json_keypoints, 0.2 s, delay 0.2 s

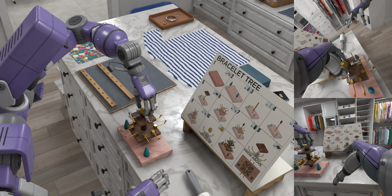R 474 -220 1042, 20 74 -64, 91 11 41, 96, tips 15 -12 123, 21 106 124, 4 106 125, -13 107 122. L 507 75 1088, 0 1 -100, -48 87 1, 31, tips 15 -24 124, 24 -70 125, 6 -70 125, -10 -40 66. Base. Camera 388 -826 1904, 11 76 -64, 99 -15 0
{"right": {"points": [450.2, -309.3, 1118.7, 421.1, -226.4, 1018.4, 526.2, -213.4, 1065.8], "thumb": [15.0, -12.1, 123.1], "index": [21.1, 105.7, 124.2], "middle": [4.0, 106.4, 125.3], "ring": [-12.5, 106.7, 121.6]}, "left": {"points": [507.7, 73.5, 1208.3, 495.0, 97.2, 1088.6, 519.6, 52.8, 1088.0], "thumb": [15.3, -23.9, 124.3], "index": [23.8, -69.6, 125.3], "middle": [5.9, -69.9, 124.9], "ring": [-9.9, -40.1, 65.5]}, "base": [0.0, 0.0, 0.000]}

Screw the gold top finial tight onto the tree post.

{"right": {"points": [450.2, -309.5, 1118.0, 421.1, -226.6, 1017.7, 526.3, -213.7, 1065.0], "thumb": [14.9, -12.0, 123.1], "index": [21.1, 105.6, 124.3], "middle": [3.9, 106.3, 125.3], "ring": [-12.6, 106.7, 121.6]}, "left": {"points": [507.5, 72.8, 1208.0, 482.7, 81.1, 1088.2, 530.8, 65.4, 1087.8], "thumb": [15.8, -24.3, 124.3], "index": [23.5, -69.3, 125.8], "middle": [5.9, -69.8, 124.9], "ring": [-9.9, -40.1, 65.6]}, "base": [0.0, -0.1, 0.000]}
